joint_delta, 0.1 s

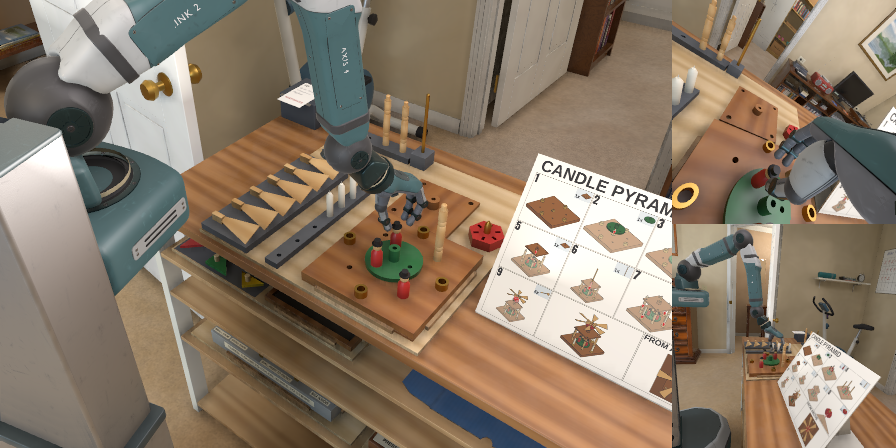R joints 38 55 117 -30 1, 471 -298 108, 3 -1 -100, 78 -63 3, 28, tips 15 25 124, 24 68 126, 6 68 125. Torso joints 810. Base. Camera -418 -545 843, 72 30 -63, 38 -92 -1

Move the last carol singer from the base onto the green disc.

R510454529516500499t500500500i500501500m500501500 B500500500
